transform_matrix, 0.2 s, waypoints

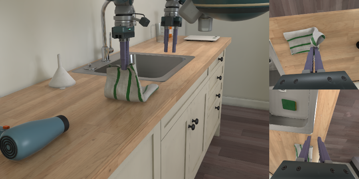R 299 -67 1043, -5 16 -99, -95 -31 0, 24. L 273 240 1038, -3 6 -100, -26 96 7, 4. Camera -398 922 1280, 64 -70 -33, -74 -67 -3
right matrix: 0.302 -0.952 -0.050 0.299 -0.939 -0.306 0.158 -0.067 -0.166 -0.001 -0.986 1.043; gripper: 0.024
left matrix: -0.965 -0.260 -0.028 0.273 -0.262 0.963 0.061 0.240 0.011 0.066 -0.998 1.038; gripper: 0.004

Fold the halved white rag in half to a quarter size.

right matrix: 0.307 -0.951 -0.049 0.299 -0.936 -0.310 0.164 -0.067 -0.171 -0.004 -0.985 1.043
left matrix: -0.965 -0.261 -0.017 0.282 -0.262 0.964 0.038 0.211 0.006 0.041 -0.999 1.035; gripper: 0.000
